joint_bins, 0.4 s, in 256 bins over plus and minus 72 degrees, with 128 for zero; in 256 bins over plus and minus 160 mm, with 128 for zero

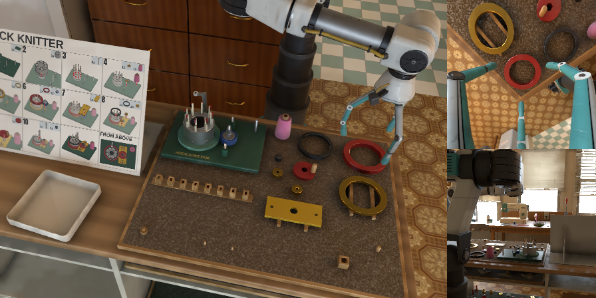R joints 85 -6 -95 75 -95 84 59, 429 226 883, 0 0 -100, -92 -38 0, 125, tips 0 -69 199, 60 34 200, -60 35 200. Torso joints 371. Base. Camera 1214 7 1583, -68 -13 -72, -23 97 4

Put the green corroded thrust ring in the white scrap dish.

128 130 128 130 128 128 128 182 128 128 128 128 128 128 128 128 128 128 133 96 128
